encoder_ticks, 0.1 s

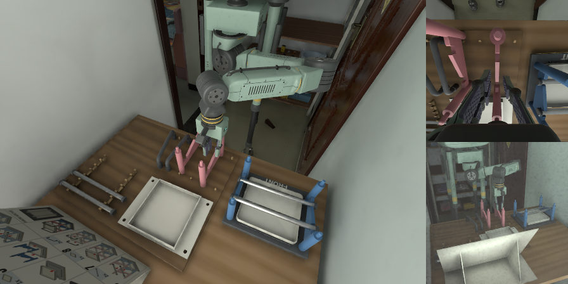R joints -73 99 78 123 -104 -95 134, 611 67 123, 0 0 -100, 10 99 0, 24. Torso joints 607. Base. Camera 1006 213 643, -62 -23 -75, -34 94 0
1222,3171,2933,3447,862,963,3572,24,607,0,0,2048

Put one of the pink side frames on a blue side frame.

1219,3154,2981,3463,903,996,3569,24,606,0,0,2048
